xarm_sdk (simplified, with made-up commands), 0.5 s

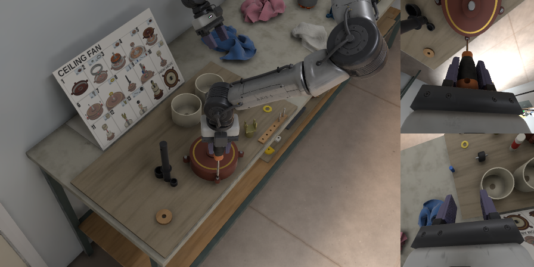R 210 5 179, -33 58 -75, 87 50 0, 50. L 365 463 206, -1 0 -100, -97 26 1, 33. Base. Camera 615 1105 1105, -19 -60 -78, -96 30 0
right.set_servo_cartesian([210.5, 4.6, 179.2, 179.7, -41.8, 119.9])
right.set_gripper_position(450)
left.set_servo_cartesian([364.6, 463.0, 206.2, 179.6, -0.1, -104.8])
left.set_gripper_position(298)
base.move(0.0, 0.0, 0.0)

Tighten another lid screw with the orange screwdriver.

right.set_servo_cartesian([210.3, 4.3, 179.2, 179.7, -41.8, 119.9])
left.set_servo_cartesian([364.4, 463.4, 203.1, 179.5, -0.1, -159.5])
left.set_gripper_position(2)
